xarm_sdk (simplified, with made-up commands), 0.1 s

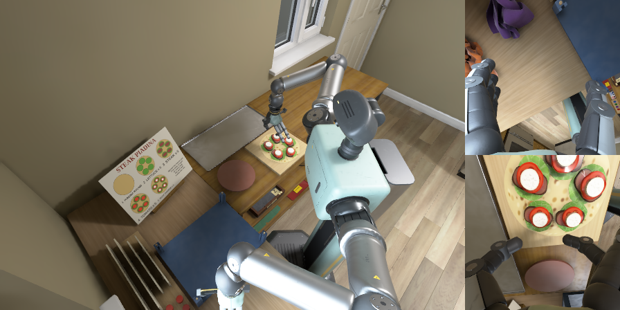R 189 -522 151, -3 2 -100, -66 75 4, 56, tips 0 -38 134, 23 103 129, 0 36 136, -23 102 129. L 451 367 295, 0 0 -100, 0 -100 0, 126, tips 0 76 145, 23 -74 147, 0 -74 147, -23 -74 147. Base. Camera 457 542 1216, -2 -64 -77, -100 3 1
right.set_servo_cartesian([188.9, -522.0, 150.5, 177.7, -0.6, -138.9])
right.set_gripper_position(374)
right.move_thumb(0.0, -37.6, 134.3)
right.move_index(23.0, 102.7, 129.0)
right.move_middle(0.0, 35.6, 135.8)
right.move_ring(-23.0, 102.4, 129.2)
left.set_servo_cartesian([450.9, 367.2, 295.3, -179.9, 0.1, 0.0])
left.set_gripper_position(850)
left.move_thumb(0.0, 75.7, 144.9)
left.move_index(23.0, -74.1, 146.5)
left.move_middle(0.0, -74.1, 146.5)
left.move_ring(-23.0, -74.1, 146.5)
base.move(0.0, 0.0, 0.0)

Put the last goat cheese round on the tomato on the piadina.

right.set_servo_cartesian([239.4, -509.9, 162.7, 178.2, -0.3, -138.9])
right.set_gripper_position(377)
right.move_thumb(0.0, -37.5, 133.9)
right.move_index(23.0, 103.1, 129.3)
right.move_middle(0.0, 35.4, 135.5)
right.move_ring(-23.0, 102.2, 129.2)
left.set_servo_cartesian([450.5, 367.3, 295.5, -180.0, 0.1, 0.1])
base.move(-0.1, 0.0, 0.0)
